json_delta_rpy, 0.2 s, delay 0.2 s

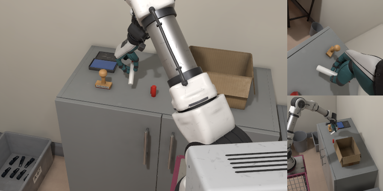R 599 -637 875, -26 -24 -94, 97 -3 -26, 12, tips 16 32 124, 24 59 125, 7 59 125, -10 42 56. Camera 339 425 1585, 15 -78 -61, -98 -21 3

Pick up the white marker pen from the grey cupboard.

{"arm": {"position": {"x": -2.2, "y": 2.7, "z": 4.0}, "rotation": {"roll": -7.2, "pitch": 2.3, "yaw": -2.8}, "grip": 0.00}}
